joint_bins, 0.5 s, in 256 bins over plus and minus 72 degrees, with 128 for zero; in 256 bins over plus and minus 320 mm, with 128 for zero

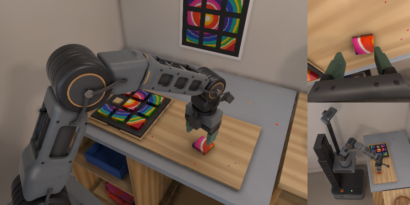R joints 21 24 97 0 60 -14, 497 -163 71, 0 1 -100, -12 -99 -1, 66. Torso joints 361. Base. Camera 24 -393 636, 57 51 -65, 63 -77 -5

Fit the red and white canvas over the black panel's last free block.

130 129 126 128 129 127 178 128 128 128 128
